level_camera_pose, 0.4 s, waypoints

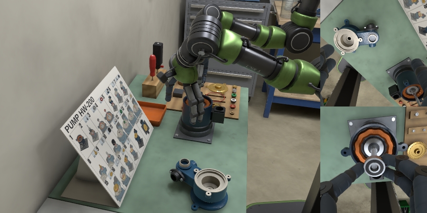R 157 529 1053, -1 100 1, 24 -1 97, 25, tips 0 -21 145, 12 21 147, -12 20 147. L 68 460 756, 0 100 0, -55 0 84, 116, tips 0 67 146, 12 -66 147, -12 -66 147. Base. Camera 740, 1 52 85, 100 -2 0
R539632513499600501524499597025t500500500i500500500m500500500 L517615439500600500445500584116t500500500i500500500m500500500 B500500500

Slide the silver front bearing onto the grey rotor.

R539633513499600501524499597010t500505498i500495499m500496499
